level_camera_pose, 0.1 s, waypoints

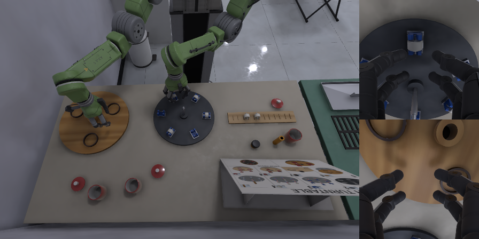R -362 690 341, 0 100 0, -28 0 96, 43, tips 18 -30 147, 18 30 147, -18 29 146, -18 -30 146. L -33 705 464, 0 100 -1, 90 0 43, 35, tips 18 25 147, 18 -25 147, -18 -23 146, -18 23 146. Base. Camera 774, -3 90 43, 100 3 0
R409672335500600500472500596043t500500500i500500500m500500500r500500500 L492676366500600499590500543035t500500500i500500500m500500500r500500500 B500500500

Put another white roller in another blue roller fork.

R410672335500600500471500596044m500499500 L518673359497600500595503532035t500499500m500498501r500501501
